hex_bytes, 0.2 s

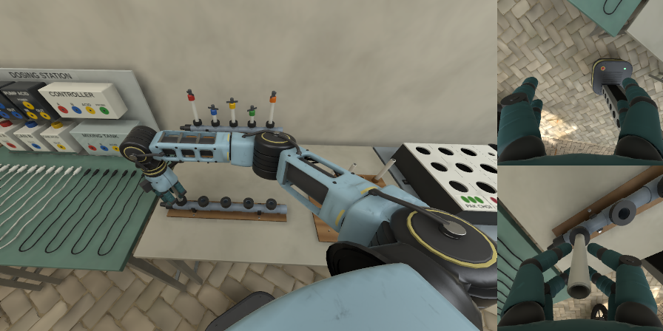R -249 474 303, -1 100 0, 85 1 -53, 20, tips 19 -18 131, 19 17 131, -19 11 128, -19 -10 128. L -461 321 -24, 0 100 0, 87 0 49, 112, tips 19 66 131, 19 -66 131, -19 -66 131, -19 66 131. Base. Head -29 47. Camera 1388, 0 73 68, 100 0 0

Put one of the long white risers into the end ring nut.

800800800800800800BA08007F17FE8008027FE80083780E8007BC80E800800800800800800000800800800800800800800800800800800800800800800800800
